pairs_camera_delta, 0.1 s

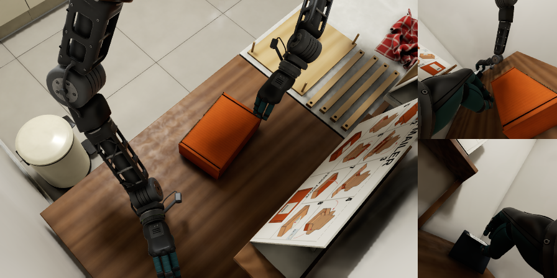R -87 342 928, 24 96 16, 21 11 -97, 24, tips 15 27 124, 21 66 125, 4 66 125, -12 67 122. L 146 -81 1089, -25 64 72, 53 -53 66, 0, tips 14 -40 125, 22 -49 125, 4 -50 125, -12 -51 121. Base. Camera 1079, 5 -43 -90

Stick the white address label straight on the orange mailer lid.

R: position x=+7 y=+19 z=-3 rotation rx=-2.5 ry=+0.7 rz=-0.8 grip=+1 thumb thumb_x=+0 thumb_y=+0 thumb_z=+0 index index_x=+0 index_y=+0 index_z=+0 | L: position x=+0 y=+0 z=+0 rotation rx=+0.0 ry=+0.0 rz=+0.0 thumb thumb_x=+1 thumb_y=-3 thumb_z=-1 index index_x=+0 index_y=-2 index_z=+0 middle middle_x=+0 middle_y=+0 middle_z=+0 ring ring_x=+0 ring_y=+0 ring_z=+0
